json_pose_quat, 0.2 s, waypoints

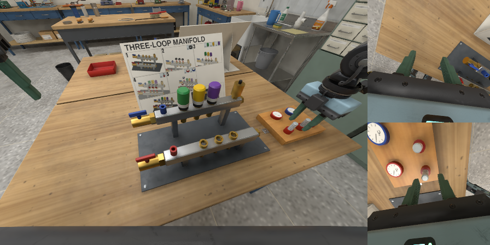R 486 -399 93, 0 0 -100, -95 -32 0, 40. L 397 329 262, 0 0 -100, 57 -82 0, 56. Base. Head 0 49. Camera 209 0 407, 66 0 -75, 0 -100 0
{"right": {"position": [0.486, -0.399, 0.093], "rotation": [0.001, -0.811, 0.585, 0.000], "gripper": 0.040}, "left": {"position": [0.397, 0.329, 0.262], "rotation": [0.002, -0.955, -0.298, 0.000], "gripper": 0.056}, "base": [0.000, 0.000, 0.000], "head": [-0.001, 0.850]}

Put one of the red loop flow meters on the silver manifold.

{"right": {"position": [0.492, -0.400, 0.084]}}
